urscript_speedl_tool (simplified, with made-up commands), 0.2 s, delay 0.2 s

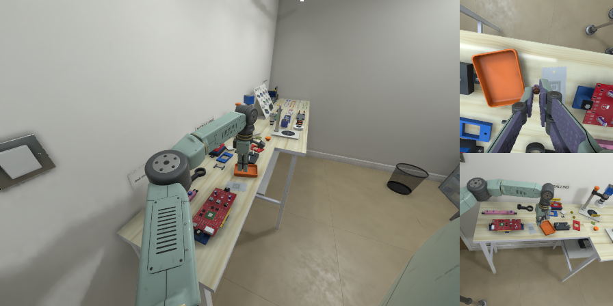R 61 435 594, 0 100 0, -27 0 -96, 9. Base. Camera 521, 0 52 86, 100 0 0

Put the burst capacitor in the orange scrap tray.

speedl(in_tool([0.000, 0.000, 0.000, 0.00, 0.00, 0.00]), a=5)
rq_move(254)
set_base([0.039, -0.125, 0.02])
